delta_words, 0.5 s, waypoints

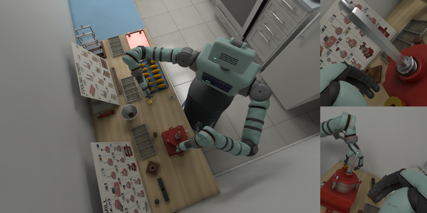R -77 787 416, 38 91 -19, 11 -24 -96, 47, tips 13 10 105, 18 69 105, 3 69 106. L 101 904 135, 1 100 0, 94 -1 35, 39, tips 11 -12 105, 18 -63 105, 3 -63 105. Base. Camera 1047, -3 92 39, 100 3 0

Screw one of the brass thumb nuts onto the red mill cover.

R left 1 tipaway 0 open 1t500500500i500500500m500500500 L left 23 away 13 tipaway 0 close 9t504490499i500501501m500500500 B500500500
